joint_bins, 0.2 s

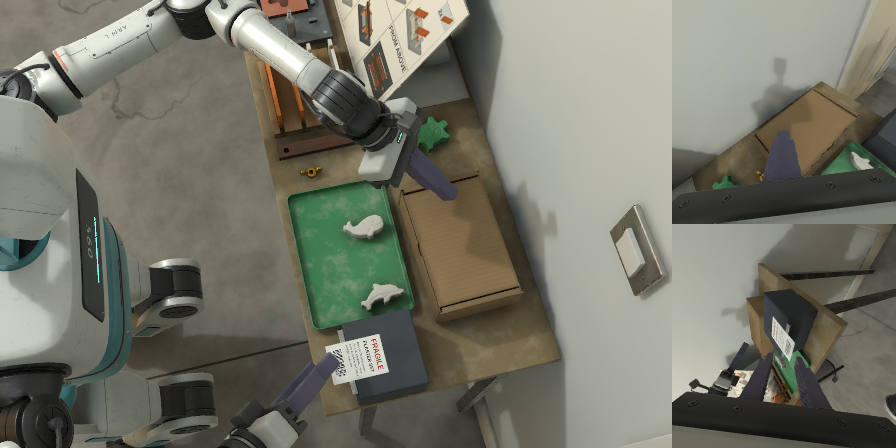R joints 29 101 -34 139 -84 18 109, 435 -201 902, 63 62 -47, -57 -3 -82, 40. L joints 95 26 -83 80 -106 60 29, 677 37 919, 60 -35 -72, -50 -87 1, 0. Torso joints 202. Base. Camera 439 -408 2033, 5 35 -93, 99 -17 -1

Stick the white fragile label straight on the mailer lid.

123 125 124 128 115 124 133 79 121 129 138 106 152 114 73 0 128 128 128 128
